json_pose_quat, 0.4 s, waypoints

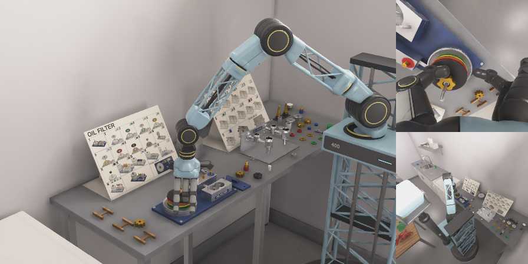R 632 -426 83, 0 1 -100, 79 62 1, 49, tips 0 -38 159, 30 124 157, 0 34 160, -30 125 157. Base. Camera 2009 852 1209, -68 -61 -41, -67 74 1
{"arm": {"position": [0.632, -0.426, 0.083], "rotation": [0.001, 0.438, 0.899, 0.004], "gripper": 0.049, "thumb": [0.000, -0.038, 0.159], "index": [0.030, 0.124, 0.157], "middle": [0.000, 0.034, 0.160], "ring": [-0.030, 0.125, 0.157]}, "base": [0.000, 0.000, 0.000]}

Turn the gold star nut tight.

{"arm": {"position": [0.609, -0.473, 0.083], "rotation": [0.003, 0.436, 0.900, 0.000], "gripper": 0.044, "thumb": [0.000, -0.034, 0.157], "middle": [0.000, 0.033, 0.160], "ring": [-0.030, 0.124, 0.158]}}
